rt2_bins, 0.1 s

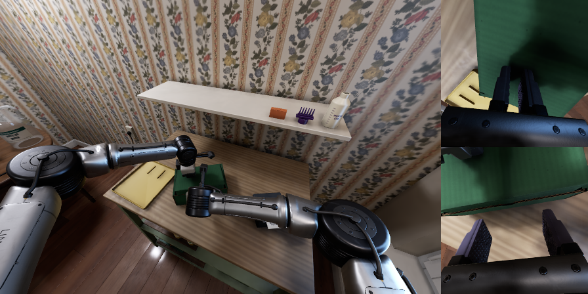R 524 170 114, 54 22 -81, 40 -92 1, 72. L 622 263 110, 14 6 -99, -91 -40 -15, 15. Base. Camera 242 22 636, 73 19 -65, 26 -97 0

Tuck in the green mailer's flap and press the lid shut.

0 128 124 129 125 123 132 157 128 128 125 128 128 128 213 128 128 128
